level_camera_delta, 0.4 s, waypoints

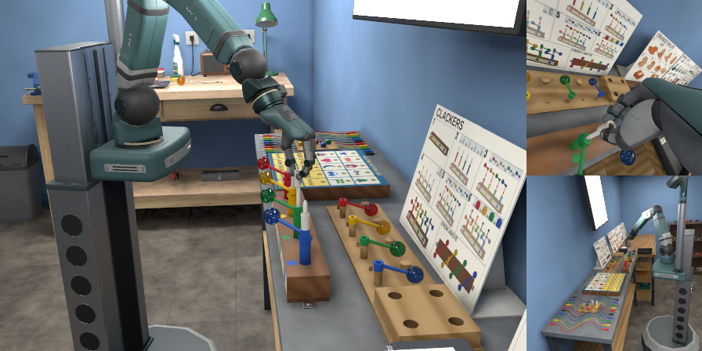R 64 338 1024, 4 100 0, 70 -2 -72, 7, tips 15 34 124, 23 55 125, 6 56 125. Base. Camera 541, -1 32 95, 100 2 0

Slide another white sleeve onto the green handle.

R500535500500499501493t501508497i499496498m500494497 B500500500
